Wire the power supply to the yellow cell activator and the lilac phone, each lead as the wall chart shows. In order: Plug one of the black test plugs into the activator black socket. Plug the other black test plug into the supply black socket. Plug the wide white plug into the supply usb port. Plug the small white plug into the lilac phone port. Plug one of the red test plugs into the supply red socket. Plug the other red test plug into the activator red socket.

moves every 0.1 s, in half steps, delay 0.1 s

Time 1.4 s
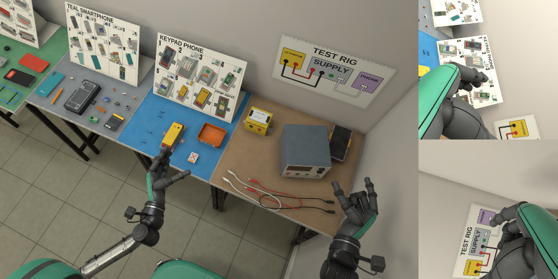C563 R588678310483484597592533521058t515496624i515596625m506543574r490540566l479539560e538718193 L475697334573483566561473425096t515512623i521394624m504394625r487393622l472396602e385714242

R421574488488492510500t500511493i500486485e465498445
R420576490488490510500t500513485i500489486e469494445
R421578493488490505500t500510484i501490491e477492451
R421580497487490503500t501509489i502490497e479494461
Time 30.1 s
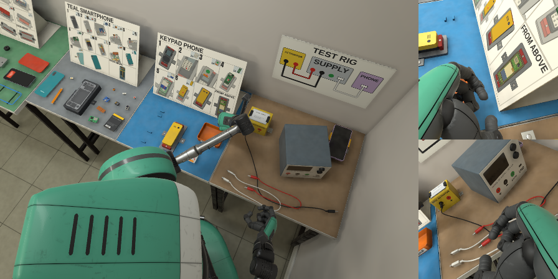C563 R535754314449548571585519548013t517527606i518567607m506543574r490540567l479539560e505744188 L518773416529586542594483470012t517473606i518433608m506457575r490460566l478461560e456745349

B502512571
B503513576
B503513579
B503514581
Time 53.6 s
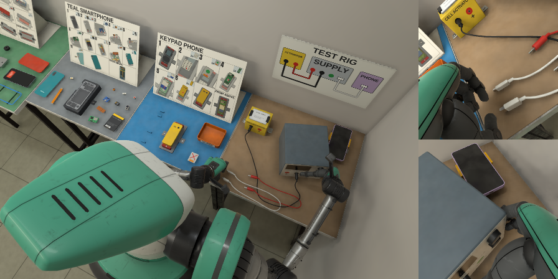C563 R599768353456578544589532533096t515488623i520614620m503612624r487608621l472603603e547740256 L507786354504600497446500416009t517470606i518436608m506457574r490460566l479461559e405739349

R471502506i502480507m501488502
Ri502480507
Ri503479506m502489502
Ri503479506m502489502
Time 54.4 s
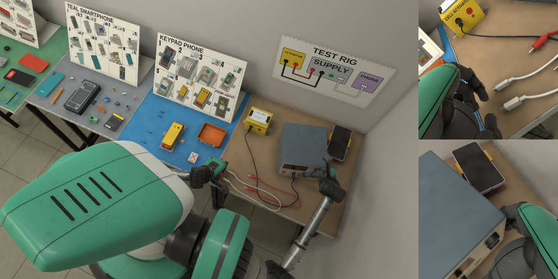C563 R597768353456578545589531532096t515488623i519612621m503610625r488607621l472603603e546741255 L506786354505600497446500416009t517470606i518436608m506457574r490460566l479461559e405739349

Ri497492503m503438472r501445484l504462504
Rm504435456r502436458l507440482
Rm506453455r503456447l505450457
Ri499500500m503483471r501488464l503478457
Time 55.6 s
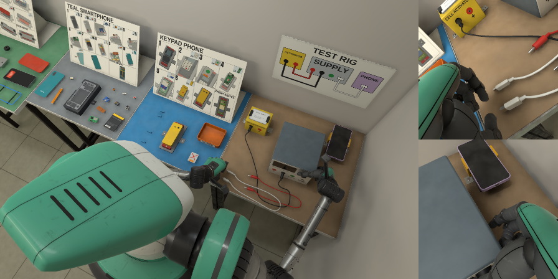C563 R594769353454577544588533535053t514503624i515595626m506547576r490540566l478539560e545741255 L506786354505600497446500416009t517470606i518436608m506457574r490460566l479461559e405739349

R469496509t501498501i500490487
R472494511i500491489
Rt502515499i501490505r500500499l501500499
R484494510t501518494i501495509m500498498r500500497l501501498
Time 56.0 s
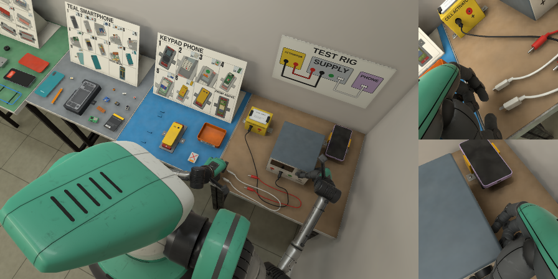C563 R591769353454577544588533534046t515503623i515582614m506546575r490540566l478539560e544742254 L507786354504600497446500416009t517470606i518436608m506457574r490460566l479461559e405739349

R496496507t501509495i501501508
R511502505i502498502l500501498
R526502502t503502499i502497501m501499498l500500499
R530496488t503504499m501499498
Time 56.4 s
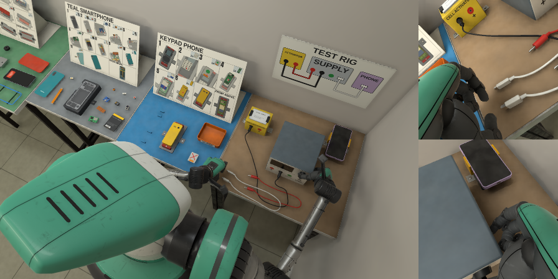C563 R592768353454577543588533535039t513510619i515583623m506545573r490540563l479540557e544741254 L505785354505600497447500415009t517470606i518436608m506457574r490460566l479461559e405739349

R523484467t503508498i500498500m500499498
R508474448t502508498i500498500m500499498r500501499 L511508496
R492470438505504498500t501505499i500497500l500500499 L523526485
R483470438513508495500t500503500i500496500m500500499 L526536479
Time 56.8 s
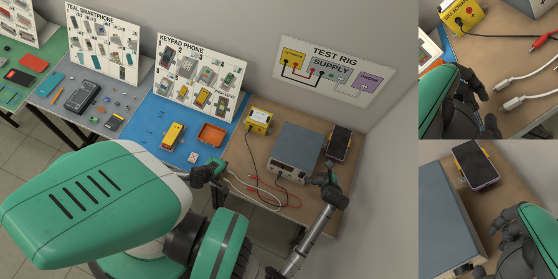C563 R595765345454577544588532535030t515516617i515580623m506544571r490541563l479540557e545740250 L507787354505600497447500416009t517470606i518436608m506457574r490460566l479461559e406739349

R484472446520512490500t500492499i500508497m500500504r500499504l500499503 L516532486
R488476456523514489500t500497491i500503489r500499504 L504524495
R494480468522514491500t501504489i501497485 L503522499
R497486479516510495500t501509492i501492489 L503518499
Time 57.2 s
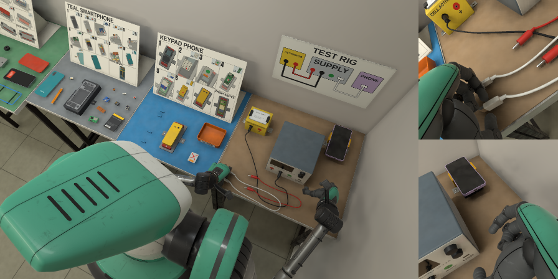C563 R593759334465572559593521530033t515514612i516581616m506544574r490540566l478539559e532742239 L510793351505600497446500416009t517470606i518436608m506457574r490460566l479461559e410741346

R498494490508504497500t501509496i501491495 L500510500
hold
Ri501495500
Rt501500500i500496500
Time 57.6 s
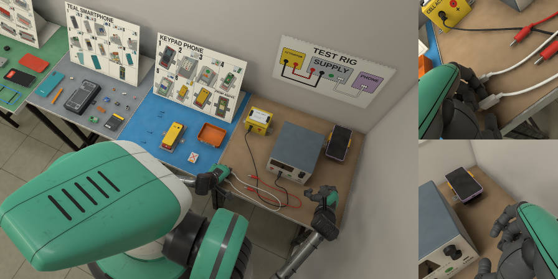C563 R592758333468570564594518528018t517524606i517570608m506544574r490540566l478539560e525743237 L511795351505600497446500416009t517470606i518436608m506457574r490460566l479461559e410742345

Rt500499500i500497500 Li499500500
Rt500502500i500498500
Ri501497499
Rt501511497i502489495m500500497r500500498l501501498 Lt500497500i500503500
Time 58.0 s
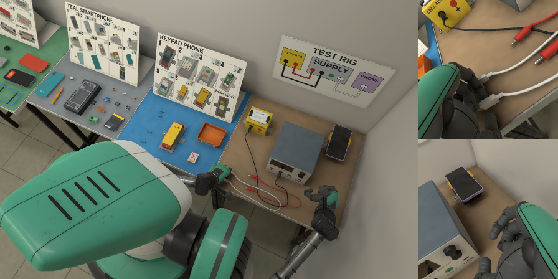C563 R592758333468570564594518528015t517525606i517567608m506544574r490540566l478539560e525743237 L511795351505600497446500416009t517470606i518436608m506457574r490460566l479461559e410742345

Rt500501500i499500500m499500500r500501500l501500500 L500500500t500495500i501505500
Rt500499501i499503502m500500501r500500501 L500502500
Rr500500501l500500501 Li501505500
Li500505500
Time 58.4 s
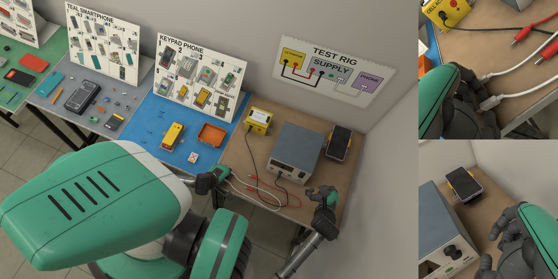C563 R592758333468570564594518528012t517528606i517565608m506544574r490540566l479539559e525743237 L511795351505600497446500416002t517466606i518440608m506457574r490460566l479461559e410742345

Ri500501500 Lt500499500i500505500
Lt500498500i500505500
Lt500502500i500501500
Lt500499499i500502499m500499499r500500499l500500499
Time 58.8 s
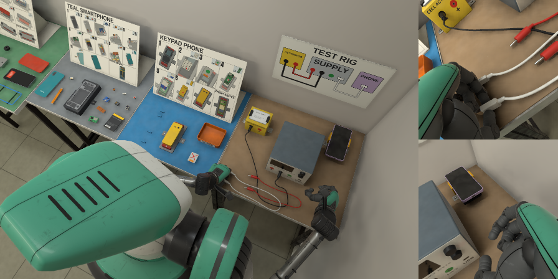C563 R592758333468570564594518528013t517527607i517567608m506544575r490540566l479539560e525743237 L511795351505600497446500416000t517465606i519444608m506457574r490460566l479461559e410742345

R496498500499500502500t500502500i500498500 L498498499t501496497i501504497m500500497r500500497l500500497
R473496509494498508500t500503499i500497499m500500499r500500499 L500480500t501492496i501507496m500500497l501500497
R446494520488494516500t500502500i500498500r499500500 L501460503504502497500t501490495i502509495m500500497r500500497
R424490527484490523500t501503499i501497499r500500499 L504454506512510490500m500500497r500500497l501499498
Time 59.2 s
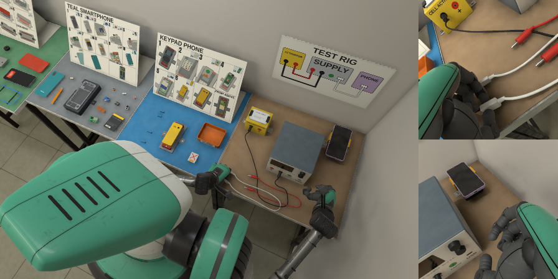C563 R589757334464570562593522528010t517529606i517565608m506544574r490540566l479539560e526743237 L511793351505600498446501416000t518464605i519445607m506457571r490460563l479461557e410742346

R413492531481488526500t501500500i500500501r500500501 L505460512517518484500t501489495i502511494m500500497l501500498
R411496532481486526500i500501500m500500501 L509464513519520480500m500500497r500500497l500500498
R413502531479484525500 L509466513521520479500t502489495m500500497l500500498
R419508529479484525500 L509462513521522479500m500500497r500499497l500500498e470484521
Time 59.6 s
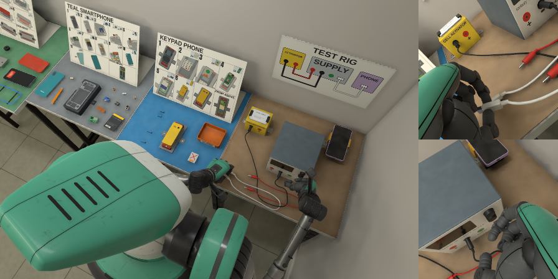C563 R570756340447570548585543532009t518530606i518565608m506544574r490540566l479539560e530743240 L513784354517598508438517424000t517464606i521446608m506457567r490460560l479460554e405740348

R422512527479482525500 L507460512521522479500e469482523
R428512525477480524500 L508456515523520480500m500499498r500499498l500499498e472482517
R430510524478480523500 L509454513523518480500e473484514
R435502524480482523500e533498547 L509454513522520477500
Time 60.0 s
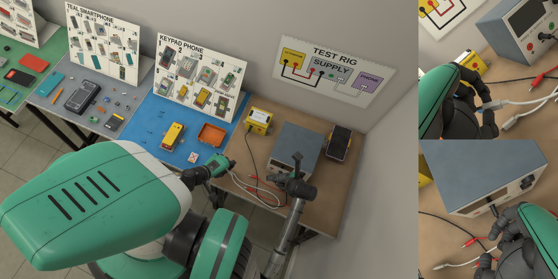C563 R553759345430565529571562533010t518529606i518565608m506544575r490540567l479539560e536744248 L515775358533592521431539439000t517464606i521445608m506456564r490459557l479460552e399736352

R438494521479484525500e547490541 L506458514520520477500m500499499r499499499l500499499
R444484519476486526500r500500499e559480538 L506460514517520475500
R446480518478488527500e558474537 L507460512514520476500
R444484519481490524500e549476533 L506468510512518479500r500498499
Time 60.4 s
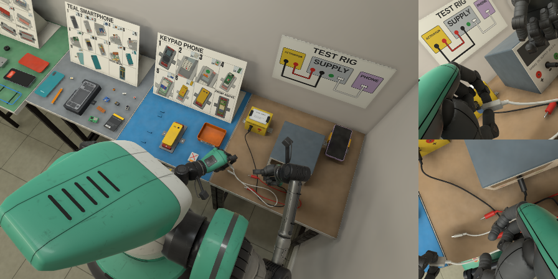C563 R539757348417554510555579529010t518529606i518565608m506544575r490540566l479539560e545742257 L518766361552581527432558456000t517464606i521445608m506455563r490458556l478459551e393733355

R441492520485494517500e538478527 L505476509511514483500
R451502518493498510500e528482516 L502488505
R464506514497500505500e521486503 L501494503502502496500
R481506506e512492499
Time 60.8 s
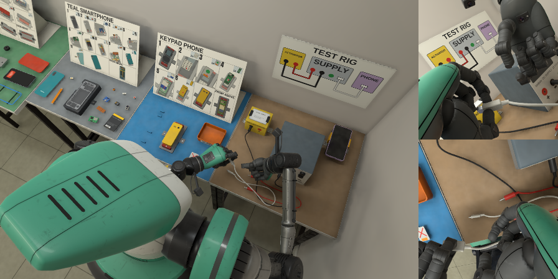C563 R528756352411545502545586523010t518529606i518565608m506544575r490540566l479539560e553737262 L519761362562574527435567465000t517464606i521445608m506455563r490457556l478458551e389732355

hold
R500500500
hold
Lt503489495i500511493
hold
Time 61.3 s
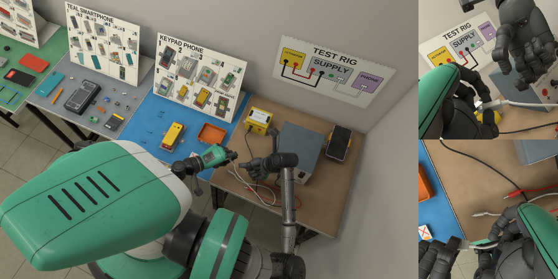C563 R526756352411545502544587523010t518529606i518565608m506544575r490540566l479539560e555736262 L519761362562574527435567465000t517464606i521445608m506455563r490457556l478458551e389732355

hold
R501498498
Lt503489494i500512492
hold
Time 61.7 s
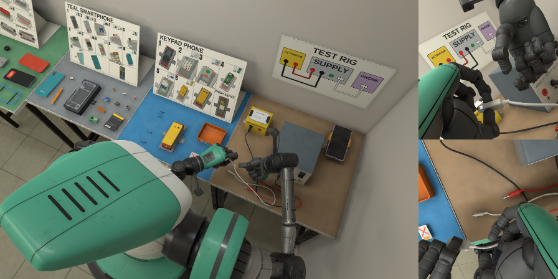C563 R526756352411545503544587523010t518529606i518565608m506544575r490540566l479539560e555736262 L519761362562574527435567465000t518463606i522445608m506455563r490457556l478458551e389732355

hold
Li502511493
hold
hold
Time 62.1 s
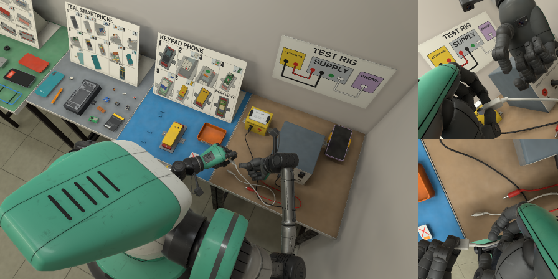C563 R526756352411545503544587523010t518529606i518565608m506544575r490540566l479539560e555736262 L519761362562574527435567465000t519464606i521446608m506455563r490457556l478458551e389732355

Li500511492
hold
hold
Li502511493
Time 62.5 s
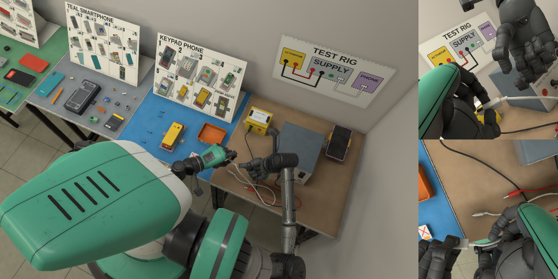C563 R526756352411545503544587523010t518529606i518565608m506544575r490540566l479539560e555736262 L519761362562574527435567465000t519464606i519446608m506455563r490457556l478458551e389732355

hold
hold
Li500511492
hold
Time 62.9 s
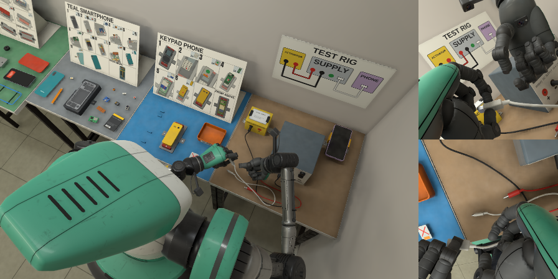C563 R526756352411545503544587523010t518529606i518565608m506544575r490540566l479539560e555736262 L519761362562574527435567465000t519464606i522446608m506455563r490457556l478458551e389732355

hold
hold
hold
R499500502502498501500
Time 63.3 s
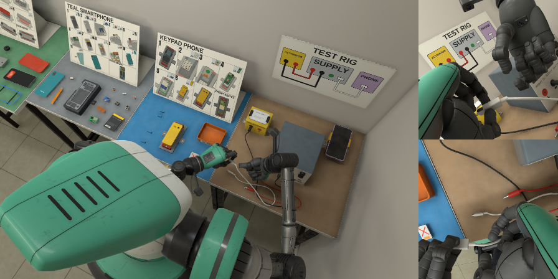C563 R526756352411545503544587523010t518529606i518565608m506544575r490540566l479539560e555736262 L519761362562574527435567465000t519464606i519446608m506455563r490457556l478458551e389732355

R496504505507490504500
R491510509512480508500
R488512512511478510500
R486510511508480511500 L500500500
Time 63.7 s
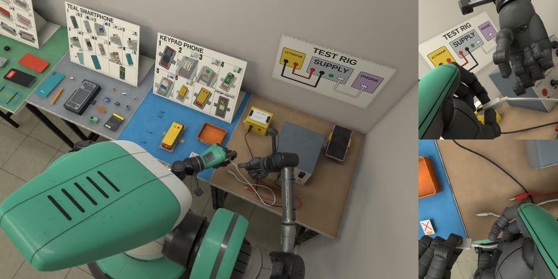C563 R525757353409541496538587532010t518529606i518565608m506544575r490540566l479539560e554736263 L519761362562574527435567465000t519464606i519446608m506455563r490457556l478458551e389732355

R486510506505488507500
R484506501
R483506498
R483504498500500500500
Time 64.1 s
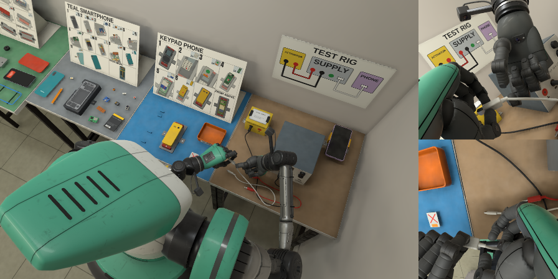C563 R522759354408538490532587537010t518529606i518565608m506544575r490540566l479539560e553737265 L519761362562574527435567465000t519464606i519446608m506455563r490457556l478458551e389732355

hold
R497502501
hold
R500500500
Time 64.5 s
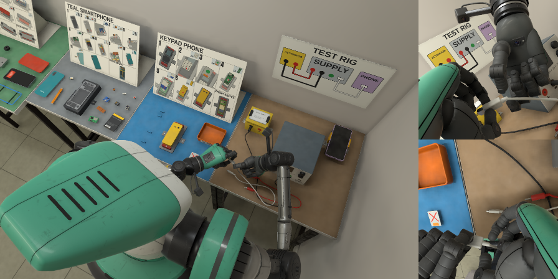C563 R520760354408538490532587537010t518529606i518565608m506544575r490540566l479539560e552738265 L519761362562574527435567465000t519464606i519446608m506455563r490457556l478458551e389732355

Rt499503500i500497500
R497500501t499505500i500495500
R496504505
Ri500495500
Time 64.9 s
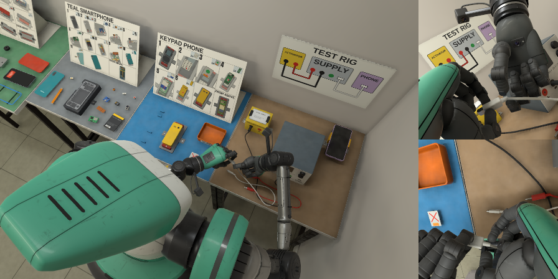C563 R520760354408538490532587537005t517533606i518562608m506544575r490540566l479539560e552738265 L519761362562574527435567465000t520464606i519446608m506455563r490457556l478458551e389732355

Ri501495500 Lt500489494i502511493
Rt501501500i501495500
Rt501502500i501495500
Rt500501500i500495500
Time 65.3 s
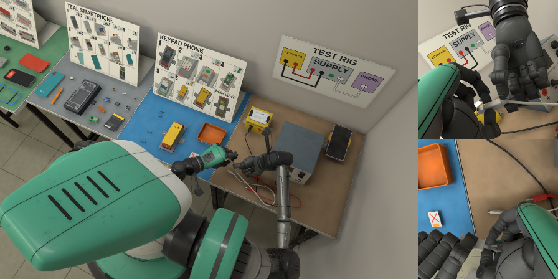C563 R519760355408538490532587537000t517535606i519556608m506544575r490540566l479539560e552738266 L519761362562574527435567465000t519464606i521446608m506455563r490457556l478458551e389732355

Rt500500499i500499499
Rt500503497i500497497m500500498r500500499l500500499
Rt501507497i502494496m500500497r500500497l501500497
Rt501508497i502493497m500500497
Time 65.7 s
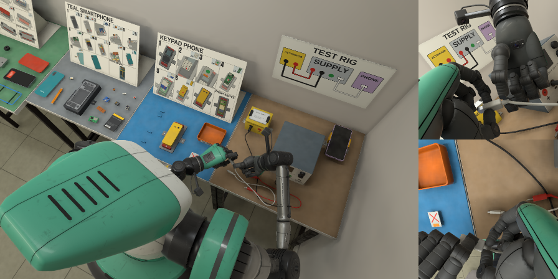C563 R519760355408538490532587537000t517534606i519555608m506544573r490540565l479539559e552738266 L519761362562574527435567465000t518464606i521446608m506455563r490457556l478458551e389732355

Rm500500497r500500497l501501497
Ri500493496m500500497r500500497
R502500501m500500497l500500498
R503502499m500500497r500500497l500500498
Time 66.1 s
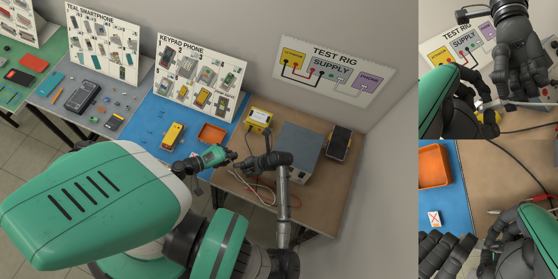C563 R520760355408538490532587537000t517535607i519555608m507544569r490540561l479540555e552738266 L519761362562574527435567465000t518464606i521446608m506455563r490457556l478458551e389732355

hold
Rm500500497r500501497l500501498
hold
Rm500500497r500501498l500501498
hold
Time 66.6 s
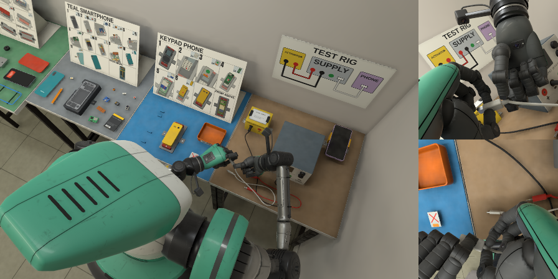C563 R520760355408538490532587537000t517534607i519555608m507544565r490541558l478541553e552738265 L519761362562574527435567465000t518464606i521446608m506455563r490457556l478458551e389732355

hold
Rm500501499r499501499l500501499 Lt501494498i499507496
Lt500500499i500501500
Lt500501500i500499500
Lt500502500i501498500
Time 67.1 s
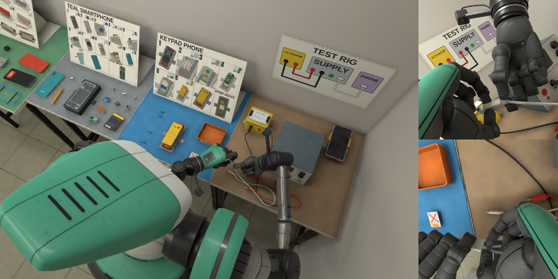C563 R520761355408538490532587537000t517534607i519555608m507545563r490542556l478542551e552738265 L519761362562574527435567465000t518464607i520446608m506455563r490457556l478458551e389732355

Rt500507496i501495497r500501499 Lt500502500i501498500
R500500500t500504498 Lt500503501i501497500
Rt500502499i500498499m500500501r500501501l501499501 Lt499507500i499490499m500501504r500502504l500501503
Rm500500502r500500502l501499502 Lt499506500m500501506
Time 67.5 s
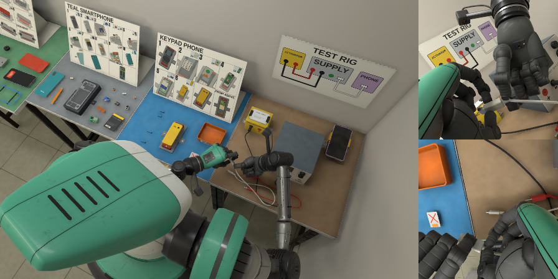C563 R520761355408538490532587537000t518537606i519553607m507545563r490543556l478542551e552738265 L519761362562574527435567465003t518467607i522443608m506455563r490457556l478458551e389732355

Rm500500503r500499503 Li497493500m500500506r500502507l501502506
Rl500499502 Lm500500506r500500504l501501503
Li498499500m500501505r500500504
Lm500501504l500500502
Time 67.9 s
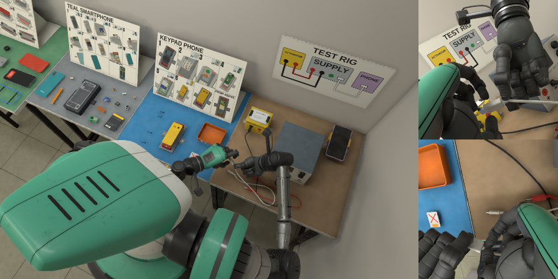C563 R520761355408538490532587537000t518537606i519553607m507545566r490542559l478541553e552738265 L519761362562574527435567465013t517473607i519433608m506456570r490459562l479461556e389732355

L492492498i499500500r500500502
L478476496r500500502
L469468496492500503500l500500502
L470474498479500506500r500501501
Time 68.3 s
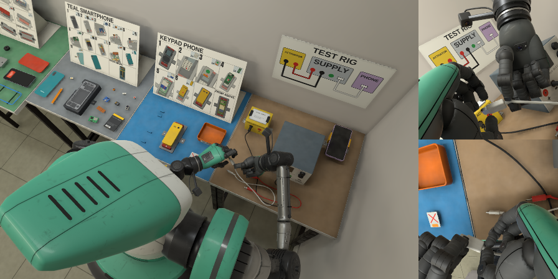C563 R520761355408538490532587537000t518537606i519553607m507545566r490542559l478540554e552738265 L517759362562574527435567465013t517473607i518433608m506457574r490459565l478461558e387731355

L479486501470500507500l501500501
L489498504464498509500
R510498494503504499500 L496504505461498507500
R525494481506514496500 L497508505461496503500
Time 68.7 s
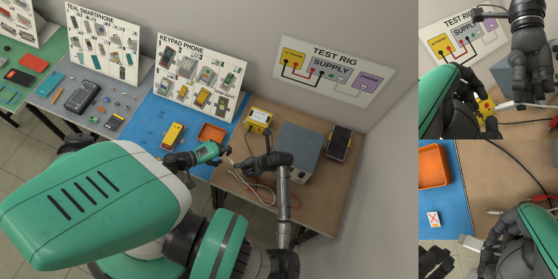C563 R520761355408538490532587537000t518537606i519553607m507545566r490542559l478540554e552738265 L512756361558581511432556452013t517473607i518433608m506457574r490460566l479461559e383725359

R541492467511522492500 L497508505462494501500e502484514
R550492458512528490500 L498506504462492501500
R556492454512532490500 L498504504462492499500
R556490454512534488500i500497499m500499501 L497504505463490498500
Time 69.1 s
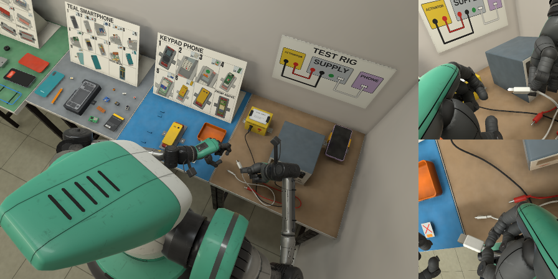C563 R528760349410542507542583537000t518537606i519553607m507545566r490542559l478540554e552736252 L511758362557582490434538436013t517473607i518433608m506457574r490460566l479461559e383722362

R557492457513532486500t500503499 L496504507462488495500
R559492458513532486500i501496498m500500499r500501499l501501499 L495504506463488493500
R563496457510532485500t500504498i501495497m500501498r500501498l501501498 L495502506465486494500
R568500457506532483500t500505497m500501497 L496500505465484494500
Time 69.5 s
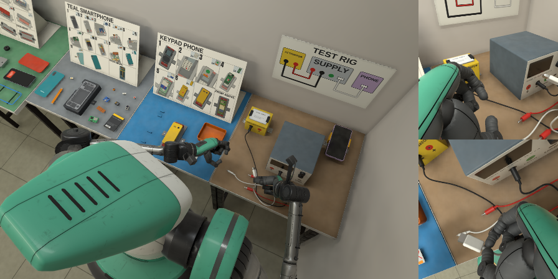C563 R541758341419548533558575533000t518537606i519553608m507544566r490542559l478541553e546733234 L511758362561575473441520422013t517473607i518433608m506457574r490460566l479461559e382722362

R574506463505530480500i501494497r500501498 L496498507466484492500
R581514466502528479500l500500499 L496498507467482490500e492506489
R587520472498528477500t500506497m500500499 L496498509467480490500e489510486
R590522475494528475500i501494496 L493502510470480489500
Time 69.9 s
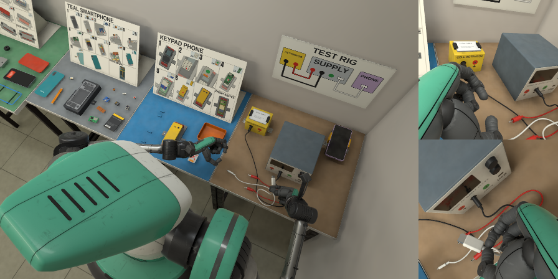C563 R557760333436557551574564521000t518537606i519552608m507545564r490543557l479541551e538731224 L510758363569563463452502413013t517473607i518433608m506457574r490460566l479461559e380723359

R580524477492526476500 L492504512472482489500
R566528483490528475500 L491506513478486489500
R547532490489528477500 L492506512486490493500
R526534497488528479500
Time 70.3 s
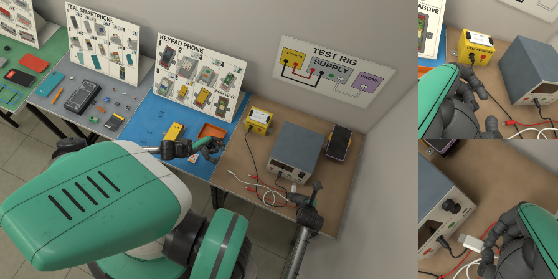C563 R576765328458570559586550501000t518537606i519552608m507545563r490543556l478541551e535731223 L509758365578549461463487408013t517473607i518433608m506457574r490460566l479461559e378726355

R510536503486528480500
R496536507484528479500 L500500500500500500500
R488536510483530480500
R485536513484530483500
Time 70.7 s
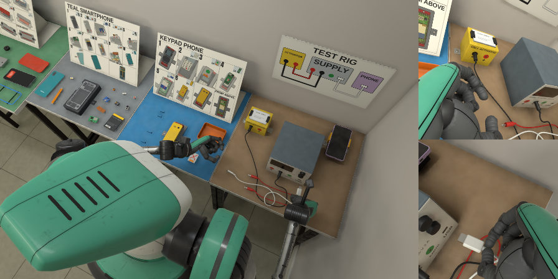C563 R580773328482580557591536479000t518537606i519552608m507545563r490543556l478541551e532735227 L509758366580547462465485408013t517473607i518433608m506457574r490460566l479461559e377727354

R489536517485526486500
R499536529487520489500t501505498i501495497
R508530533490512493500t501503499i501496498
R510520529i501497498m500500502r500499501l500500501
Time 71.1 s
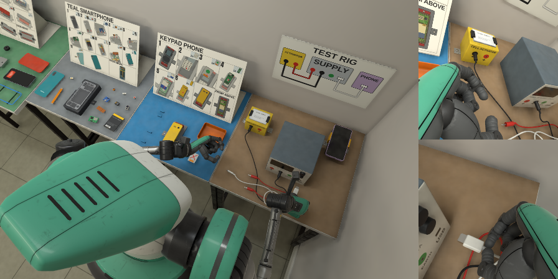C563 R579781332501587550588523458000t518537606i519552608m507545563r490543556l478541551e529742237 L509758366580547462465485408013t517473607i518433608m506457574r490460566l479461559e377727354

R508512520t500503499r500499502l500500502
Rm500499503r500499502
Rl501499502
hold
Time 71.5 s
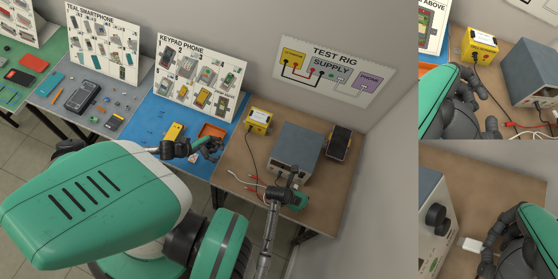C563 R581784336503588548587521456000t518537607i520552608m507544565r490542558l478541553e530744243 L509759366580547462465484408013t517473607i518433608m506457574r490460566l479461559e377727354

hold
R504498506503502490500
R506498510505504480500e500500500
R507498512504504478500
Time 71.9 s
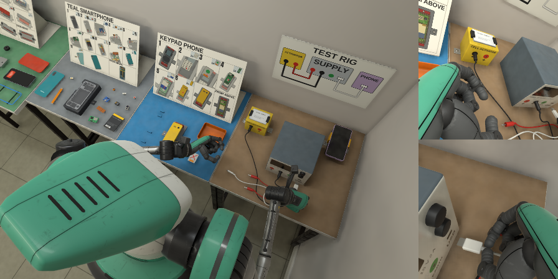C563 R581784337506587548588519456000t518537607i520552608m507544566r490542559l479540554e530744243 L509758366580547462465485408013t517473607i518433608m506457574r490460566l479461559e377727354

R508498511504504478500
hold
R501498503503500495500
hold
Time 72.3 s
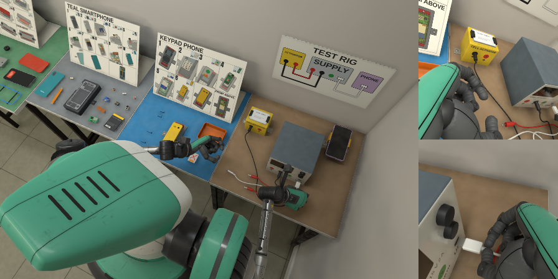C563 R583783339519584551588507454000t518537607i520552608m507544566r490542559l479540554e530744243 L509758366580547462465485408013t517473607i518433608m506457574r490460566l479461559e377727354

R500498500500500500500
hold
R500500500
R499500502
